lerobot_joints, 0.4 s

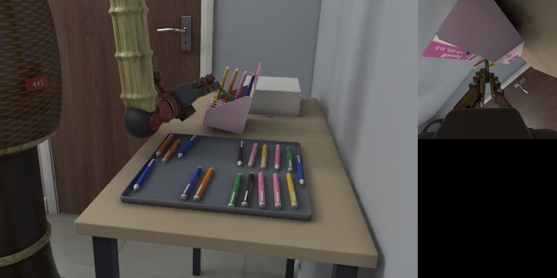R joints -10 52 78 45 110 95 -38, 478 340 117, 17 98 12, -71 21 -67, 9. Torso joints 420. Base. Camera 893 -656 347, -36 87 -34, 92 39 2
{"j1.pos": -9.7, "j2.pos": 52.2, "j3.pos": 77.8, "j4.pos": 44.6, "j5.pos": 110.2, "j6.pos": 95.4, "j7.pos": -37.8, "grip.pos": 7, "t1.pos": 419.9, "forward.pos": 0.0, "left.pos": 0.0, "turn_left.pos": 0.0}

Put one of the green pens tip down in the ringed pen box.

{"j1.pos": -8.3, "j2.pos": 51.5, "j3.pos": 78.6, "j4.pos": 43.2, "j5.pos": 104.7, "j6.pos": 93.0, "j7.pos": -45.6, "grip.pos": 0, "t1.pos": 419.9, "forward.pos": -0.2, "left.pos": 0.2, "turn_left.pos": 0.0}
